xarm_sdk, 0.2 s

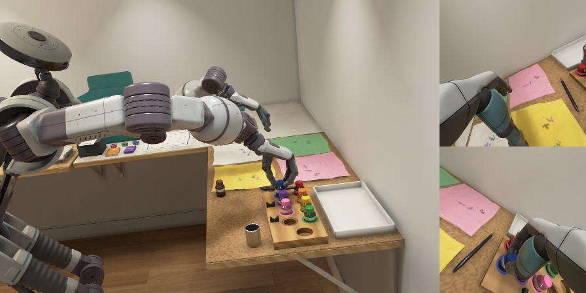R 867 -236 82, 1 1 -100, 98 -22 1, 18, tips 22 35 153, 30 74 155, 6 73 155. L 854 47 187, 0 0 -100, -100 0 0, 119, tips 22 14 152, 30 -130 154, 6 -130 154. Base. Camera 414 -1594 759, 17 92 -34, 97 -23 -13
right.set_servo_cartesian([867.3, -236.3, 81.7, 179.7, -0.5, 77.5])
right.set_gripper_position(129)
right.move_thumb(21.5, 34.9, 153.2)
right.move_index(29.7, 73.7, 154.6)
right.move_middle(6.1, 73.0, 154.5)
left.set_servo_cartesian([854.2, 46.9, 187.3, -180.0, 0.0, -90.0])
left.set_gripper_position(850)
left.move_thumb(21.5, 13.5, 151.9)
left.move_index(29.9, -129.6, 153.6)
left.move_middle(5.8, -130.2, 154.5)
base.move(0.0, 0.0, 0.0)

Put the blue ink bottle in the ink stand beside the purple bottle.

right.set_servo_cartesian([867.3, -236.3, 75.7, 179.7, -0.6, 77.5])
right.set_gripper_position(25)
right.move_thumb(22.4, 46.5, 150.4)
right.move_index(29.2, 65.8, 152.0)
right.move_middle(5.7, 69.7, 153.4)
left.set_servo_cartesian([854.3, 46.9, 187.3, -180.0, 0.0, -90.0])
